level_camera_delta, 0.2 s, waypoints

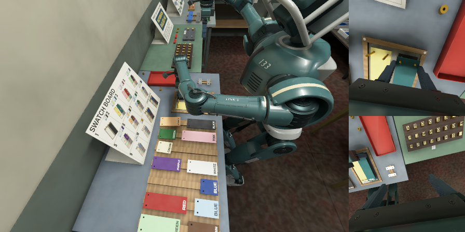R 149 427 950, 0 100 0, 13 0 99, 110. L 5 668 700, 0 100 0, 13 0 99, 57. Base. Camera 1515, -4 79 61, 100 5 0

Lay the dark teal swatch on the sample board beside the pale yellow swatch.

R500500500499499500500 L502500500500500501489 B500500500
